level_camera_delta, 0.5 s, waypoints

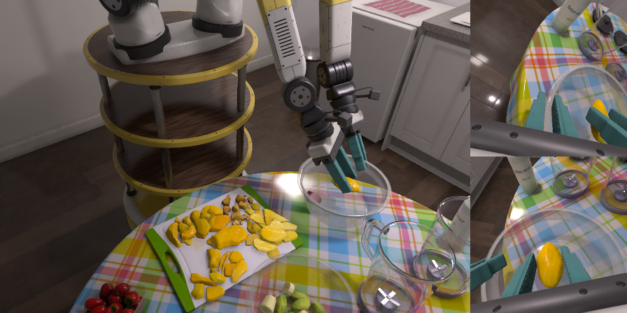R 287 608 633, 54 80 -26, -44 1 -90, 43. L 349 627 715, 30 76 -58, -57 -34 -75, 14. Camera 703, 1 64 77, 100 -1 0

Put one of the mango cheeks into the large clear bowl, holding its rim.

R518570501499500500499 L501501500500500500498
